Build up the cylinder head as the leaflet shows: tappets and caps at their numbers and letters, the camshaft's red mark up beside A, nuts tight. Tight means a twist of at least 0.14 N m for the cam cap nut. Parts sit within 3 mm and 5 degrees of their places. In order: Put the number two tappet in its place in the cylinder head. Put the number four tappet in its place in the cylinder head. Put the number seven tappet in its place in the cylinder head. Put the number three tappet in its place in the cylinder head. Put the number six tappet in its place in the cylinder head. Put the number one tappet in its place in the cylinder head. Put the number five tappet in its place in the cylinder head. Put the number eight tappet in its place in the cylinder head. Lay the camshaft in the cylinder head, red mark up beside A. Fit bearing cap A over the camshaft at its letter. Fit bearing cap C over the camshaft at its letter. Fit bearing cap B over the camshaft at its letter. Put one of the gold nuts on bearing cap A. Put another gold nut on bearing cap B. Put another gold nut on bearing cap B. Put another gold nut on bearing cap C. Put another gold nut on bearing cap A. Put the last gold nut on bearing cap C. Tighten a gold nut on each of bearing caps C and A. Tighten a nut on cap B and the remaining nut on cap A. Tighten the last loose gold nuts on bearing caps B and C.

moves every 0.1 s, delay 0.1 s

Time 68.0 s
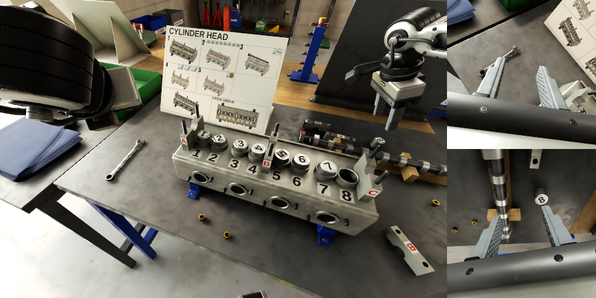C547 R608579349534594496511501599055e611517284 L445551325469565570591500540045e395495268 E491546

R533537516e495520511
R521537510e494515511
R509531506e495512508
R502520503e497508505
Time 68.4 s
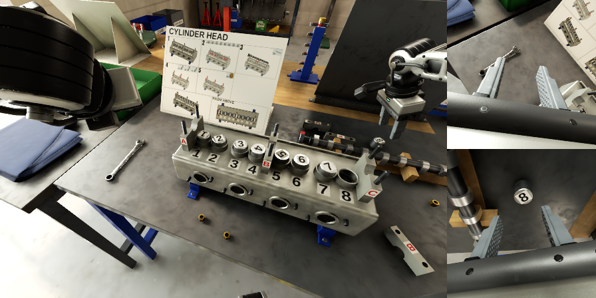C547 R622593355534594496510501599055e608524288 L445551325469565570591500541045e395495268 E491546

R501509501
R500502501
hold
hold
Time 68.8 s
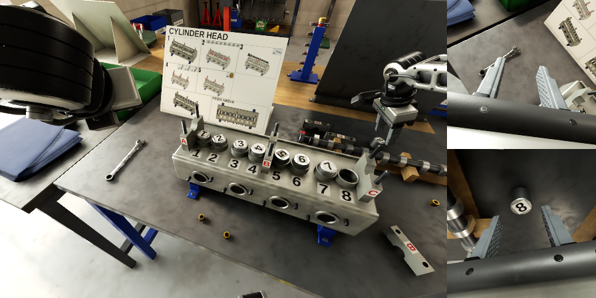C547 R623598356534594497510500599055e608526289 L445551325469565570591500541045e395495268 E491546

hold
R500505500
R501510501
R501512501
R501510500
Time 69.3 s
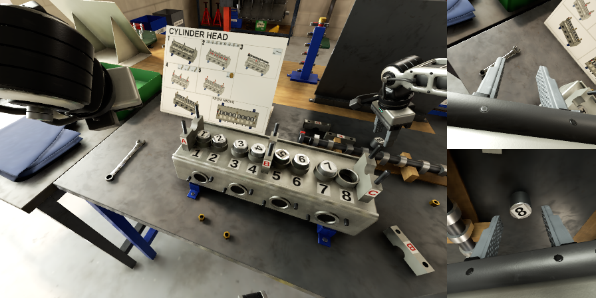C547 R623601357534594497510500599055e607527290 L445551325469565570591500541045e395495268 E491546

R500507500
R500504500500500500460
R500502500500500500460
R500501500500500500460
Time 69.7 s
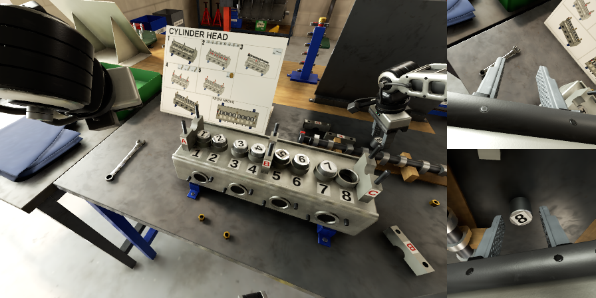C547 R623604357534594497510500599034e607528290 L445551325469565570591500541045e395495268 E491546

R500500500500500500490
R500498500500500500490
R499490499500500500490
R498479497
R491467492500502500500
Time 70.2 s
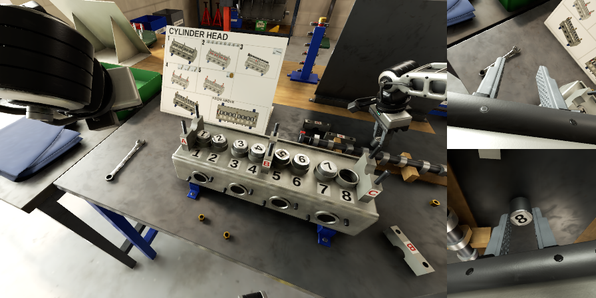C547 R623601356535594497510500600030e608527289 L445551325469565570591500541045e395495268 E491546

R482459485500503500500
R474455478500504500500
R470455474499505500500
R468456472499506500500
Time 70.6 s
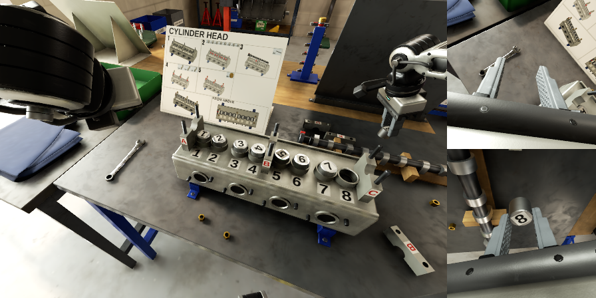C547 R616586351534594496513499599030e612522283 L445551325469565570591500541045e395495268 E491546

R466458471499507500500
R465459470499507500500e503489492
R464459469499507501500e501487494
R464459469499507501500
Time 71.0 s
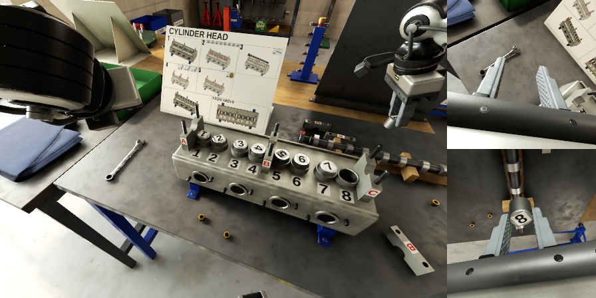C547 R602568339534594493522499598030e615518278 L445551325469565570591500541045e395495268 E491546

R463460468499507500500
R462463468499506500500e494475498
R461465467499505500500e491464495
R460471465499505500500e489465495
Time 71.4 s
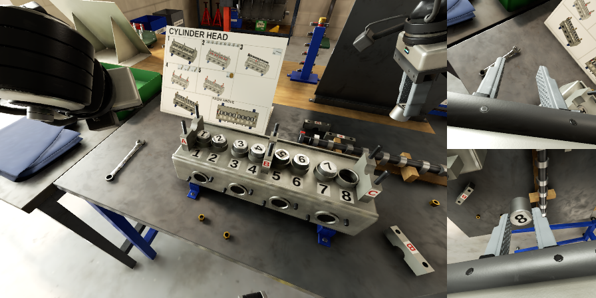C547 R585550324533594490532499595030e613507275 L445551325469565570591500541045e395495268 E491546

R459479465e489473498
R463493469e490481501
R467506473
R474523478
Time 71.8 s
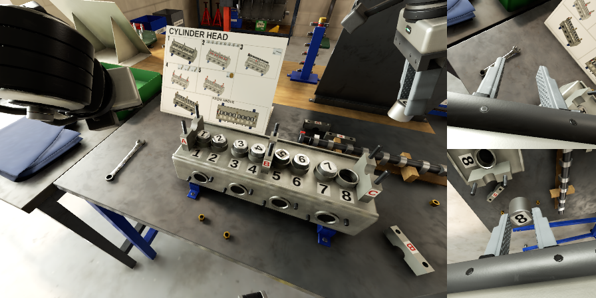C547 R569543310533594488535499594030e609499275 L445551325469565570591500541045e395495268 E491546

R480535483
R486545489500501501500
R491547494e498510510
R496540497e499509508
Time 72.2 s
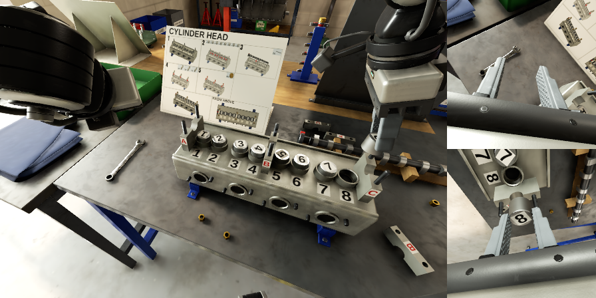C547 R562556304533594488535500594030e608501279 L445551325469565570591500541045e395495268 E491546

R499528499
R500514499
hold
hold
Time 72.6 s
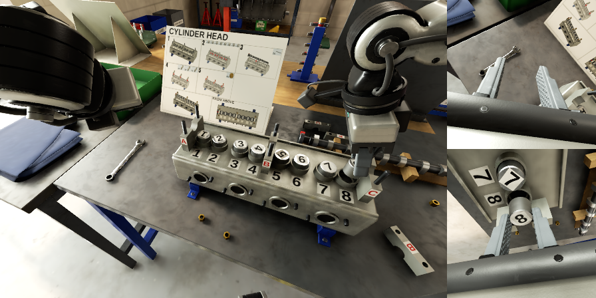C547 R561569303532594488536500593030e608504281 L445551325469565570591500541045e395495268 E491546

hold
R499502501
R498505501
R499507501
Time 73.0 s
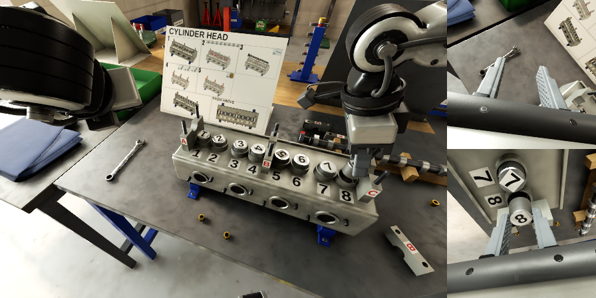C547 R560570303532594488536500593030e608504282 L445551325469565570591500541045e395495268 E491546

R500508500
R500509500
R500509500
R500507500
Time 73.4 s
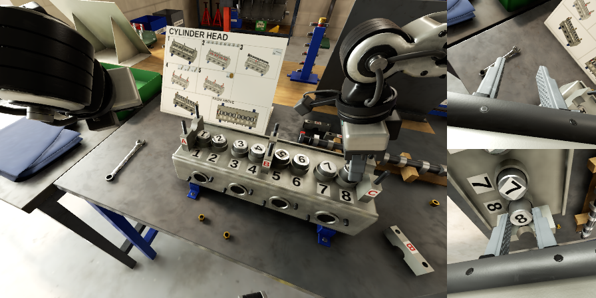C547 R560574304532594488536500593030e607506283 L445551325469565570591500541045e395495268 E491546

R500505500
R499503500
hold
hold
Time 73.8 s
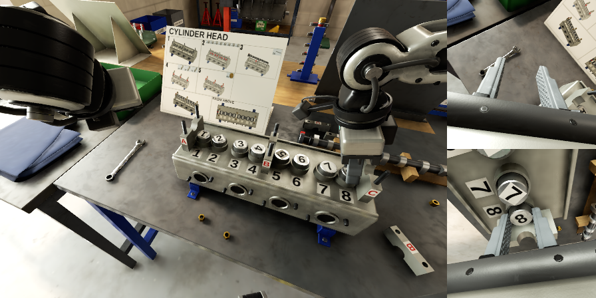C547 R560575303532594488535500593030e607506283 L445551325469565570591500541045e395495268 E491546

R500500500500500500515
hold
hold
hold
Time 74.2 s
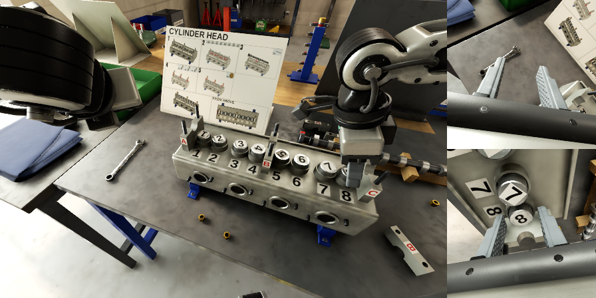C547 R560575303532594488535500593045e607506283 L445551325469565570591500541045e395495268 E491546

R500499500
R500490501
R500478501500500501500
R502464503501500502500e505490487
R505455506501500503500e506489484
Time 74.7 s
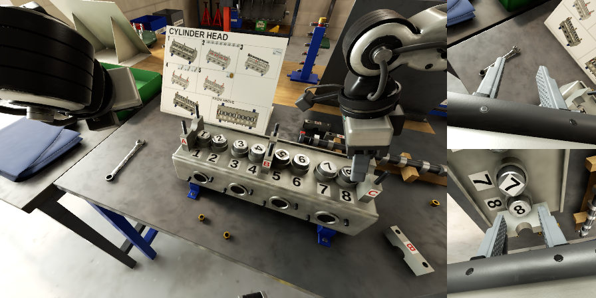C547 R561566304531594489535500594045e608504280 L445551325469565570591500541045e395495268 E491546

R510456511501500504500
R515464517501500505505
R523479526502500505500
R529494532502500505500
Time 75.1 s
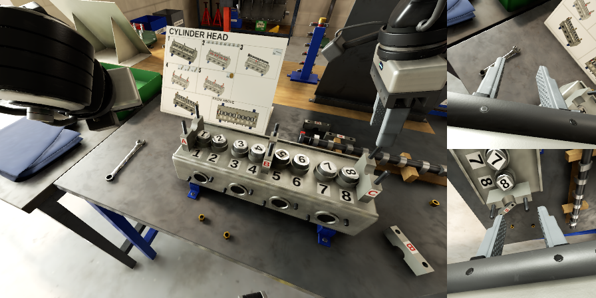C547 R565552310525596490535500594045e611503276 L445551325469565570591500541045e395495268 E491546

R533510537502501506500
R536522540503501507500
R536532540504500508500e509518494
R534538538504500508500e506518498
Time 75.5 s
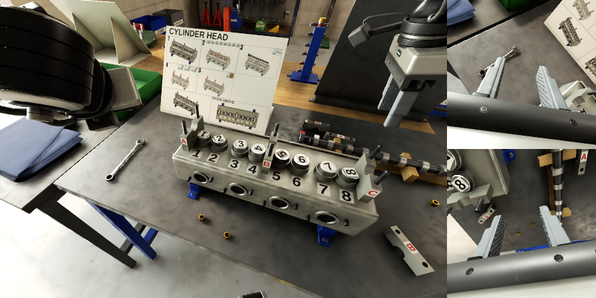C547 R579557325515599493536501593050e615510273 L445551325469565570591500540045e395495268 E491546

R531543535504500507500e504520502
R528548531503500506500e503522504
R521551524503500505500
R514551517503500504500
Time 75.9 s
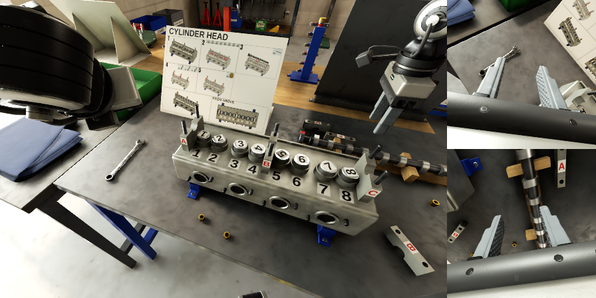C547 R592575339504600497536501593050e617518273 L445551325469565570591500541045e395495268 E491546

R507542509502500503500
R503531504e500512503
R500517501501500501500
hold
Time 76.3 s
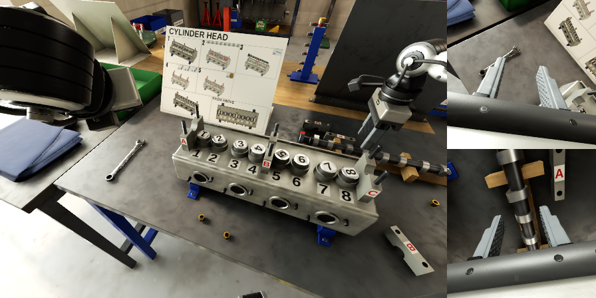C547 R595591342501600499536501593050e617523275 L445551325469565570591500541045e395495268 E491546

hold
hold
R499507501
R499514501501499500500
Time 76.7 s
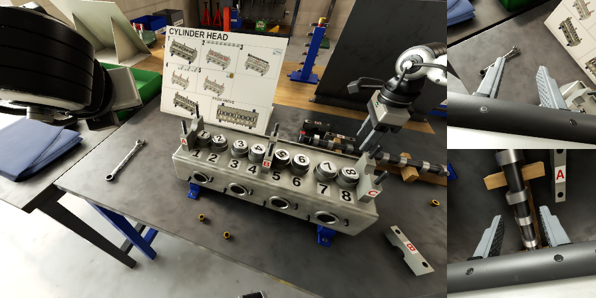C547 R595591343500600500536500593050e617524275 L445551325469565570591500541045e395495268 E491546

R500518501
R500518500
R500517500
R500515500
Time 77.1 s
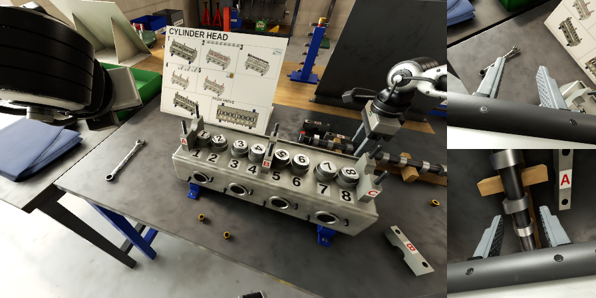C547 R594599343500600500535500594050e617526276 L445551325469565570591500541045e395495268 E491546

R500510500
R500506500
hold
hold
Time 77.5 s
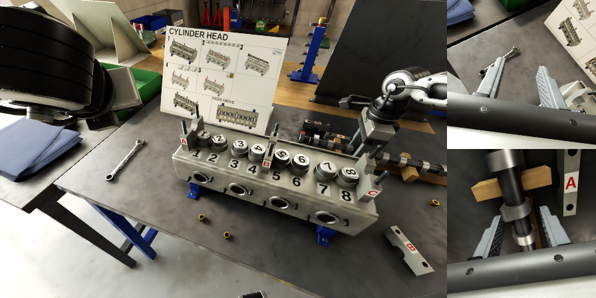C547 R595603343500600500535500593050e616527277 L445551325469565570591500541045e395495268 E491546

R500500500500500500460
R500500500500500500460
R500500500500500500460
R500500500500500500477
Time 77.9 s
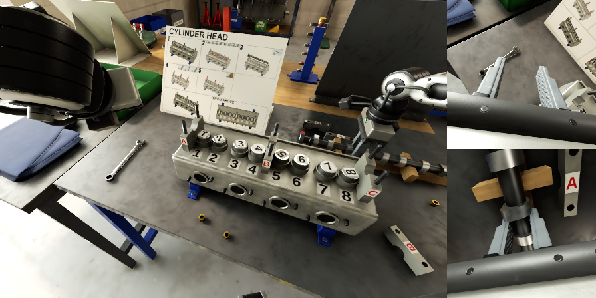C547 R594603343500600500535500593023e616527277 L445551325469565570591500541045e395495268 E491546

R500500500500500499500 L500500500
R500500500499500497500
R501499500497500493500
R501499500496500490500
R501499500496500489500
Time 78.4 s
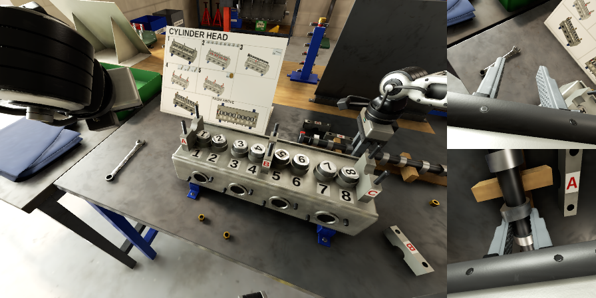C547 R595603343506600498535500594023e615526280 L445551325469565570591500541045e395495268 E491546

R501499500497500490500
R501498500497500491500
R501489500
R500478500
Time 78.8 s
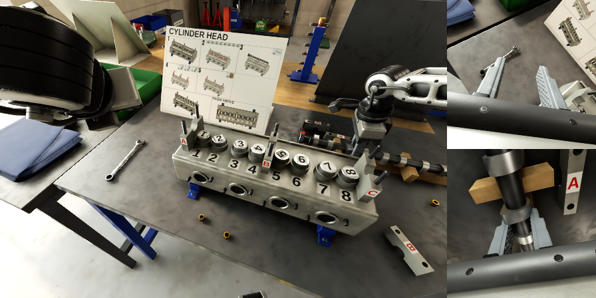C547 R595603342517598494535500594024e612525283 L445551325469565570591500541045e395495268 E491546

R495461500
R489450499500500498500
R482445497
R476449495
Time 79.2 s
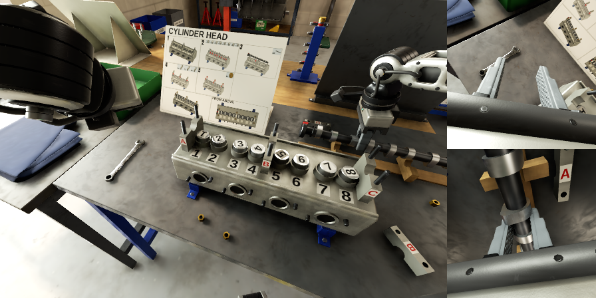C547 R592589342518598493536500593023e613521281 L445551325469565570591500541045e395495268 E491546

R469456493
R465463491
R463466490
R462468490499499498500e487482511
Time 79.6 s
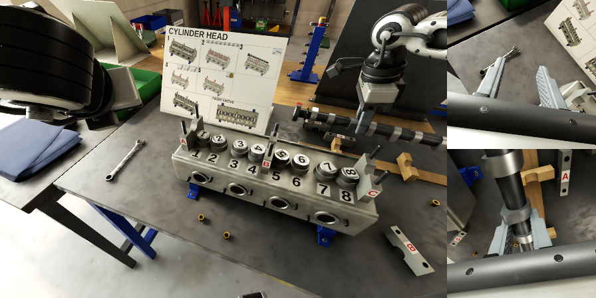C547 R581575339518598493536500593023e611518282 L445551325469565570591500541045e395495268 E491546

R461470489e484481513
R459471490e482482514
R459473489e480483515
R458475489500499498500e479483515
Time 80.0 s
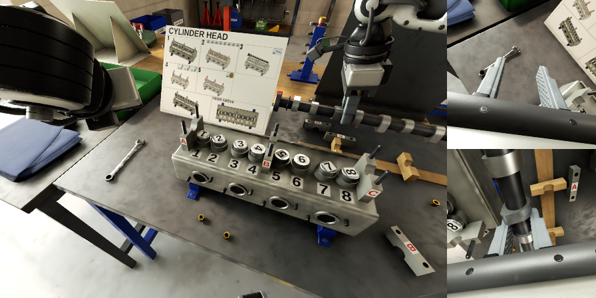C547 R565564335518598493536500593023e606511287 L445551325469565570591500541045e395495268 E491546

R458477488e477483515
R457478489e474482515
R457479489e471482515
R457480488e470483514
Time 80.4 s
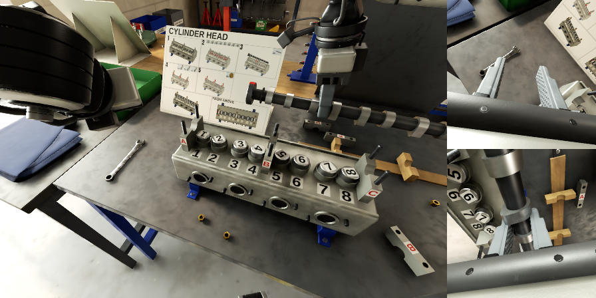C547 R545556330519598493536500593023e594503295 L445551325469565570591500541045e395495268 E491546

R456482488e467484514
R456485488e465485513
R455491489e463488513
R457498489499500498500e463491512
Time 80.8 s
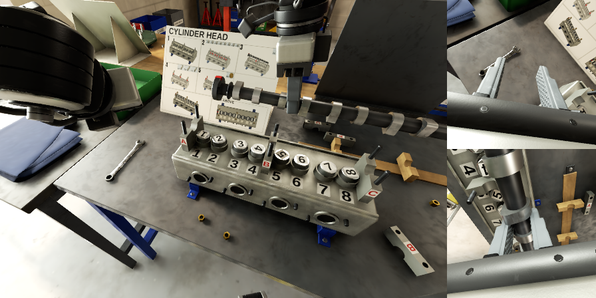C547 R527551325519598493536500593023e581498300 L445551325469565570591500541045e395495268 E491546

R465509490e468498512
R474517493e476503510
R486521496e486507508
R494518498e492507506
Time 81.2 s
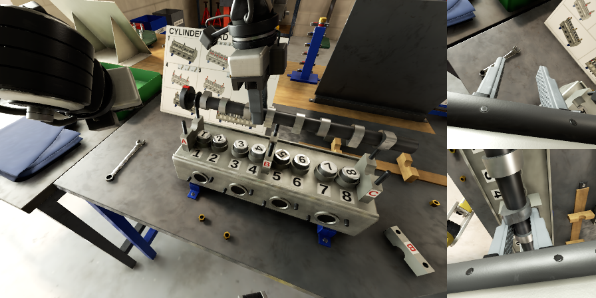C547 R513558322519598493536500593023e571499305 L445551325469565570591500541045e395495268 E491546

R499509499e496504503
R500500499e496500501
Re496498500
hold
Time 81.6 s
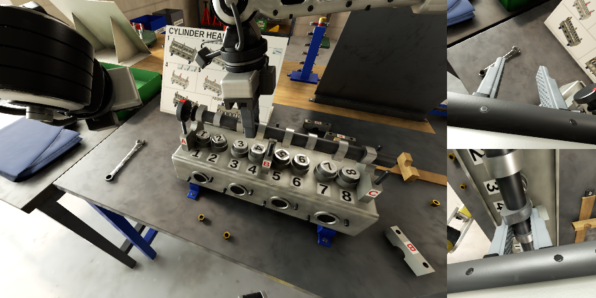C547 R512563322519598493536500593023e571501306 L445551325469565570591500541045e395495268 E491546

R500494499499500497500
hold
R500495499
R501498499
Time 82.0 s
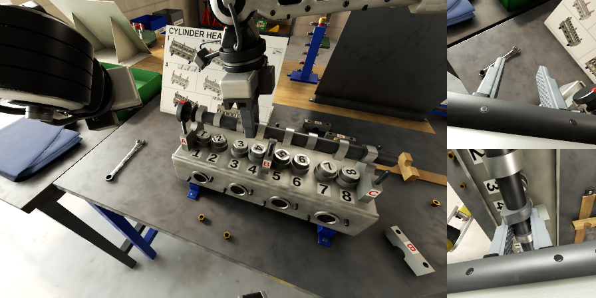C547 R512563321520598492536500593023e570501306 L445551325469565570591500541045e395495268 E491546

R502501498
R501503498499500497500
R500504499
R499505499
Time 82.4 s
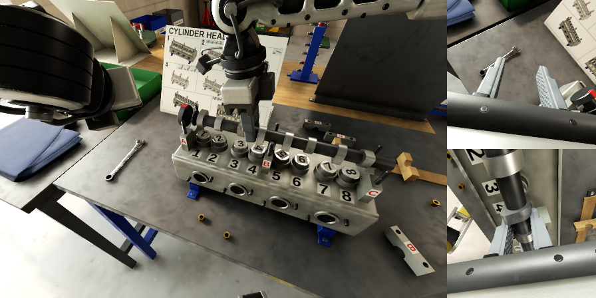C547 R513566321520598492535500593023e570502306 L445551325469565570591500541045e395495268 E491546

R500505499
R500504499
R500502499
R501500499
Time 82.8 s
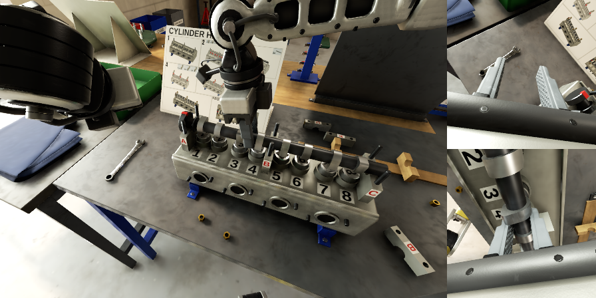C547 R513571321521598492535500594023e570504307 L445551325469565570591500541045e395495268 E491546

R500498500
hold
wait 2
R501502499500500500527
hold
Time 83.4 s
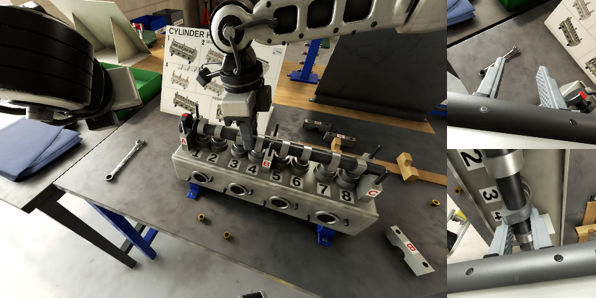C547 R513571321521598492535500594023e570505308 L445551325469565570591500541045e395495268 E491546

hold
R500501500
R500495500e498494498 L501500501500509500500
R500485499 L505500502500526500500
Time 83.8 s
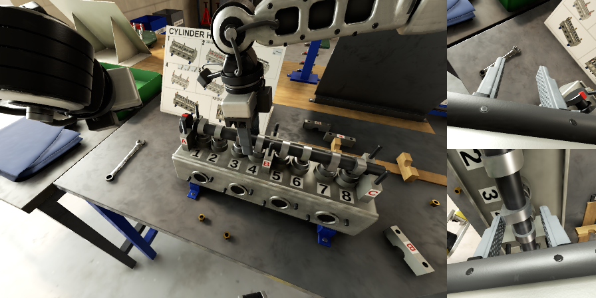C547 R513572321520598493535500594050e570505308 L445551325469565570591500541045e395495268 E491546

R500472500500499500500 L506499501501538500500e457522460
R502459502501496500500 L507499500501541500500e458526454
R509455505501492501500 L507498500501532500500e470522464
R516461508500489501500 L504499499501516500500e487512482
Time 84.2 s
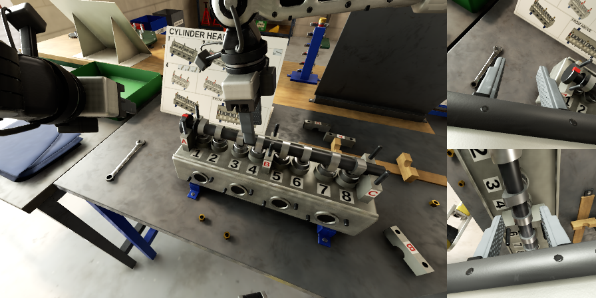C547 R513561322521598494532499595050e571500305 L447551325504564576600500495045e381503255 E491546

R525473513500487502500 L502499500500505500500
R534486517500485502500
R542499521500482502540
R546511524500478502540
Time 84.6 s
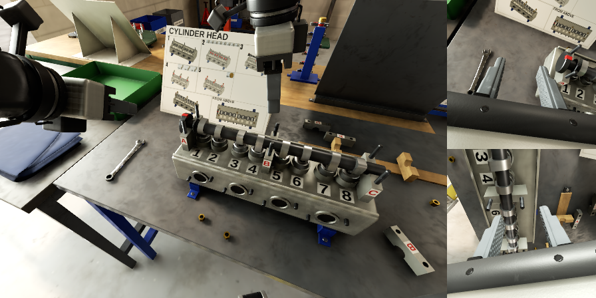C547 R525548328518598498511500599050e583499300 L448551325515564575598500480045e377505250 E491546

R548521525500475503540
R547526524500473503520e536522485
R545529523499472503500e532521484
R543531522499471503500e527522485
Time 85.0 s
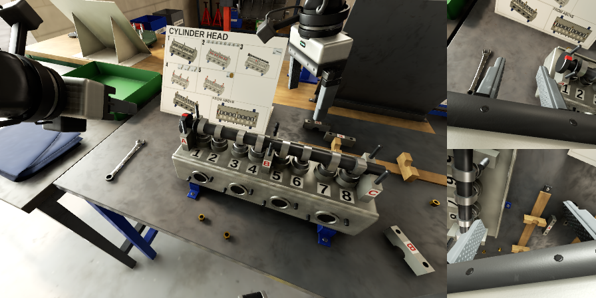C547 R545557338513599504474500597110e598509294 L448551325515564575598500481045e377505250 E491546

R542532522499471503500e524524486
R542533521498471503500e519522488
R542533521498472503500e515518489
R543534521498473502500e511515491
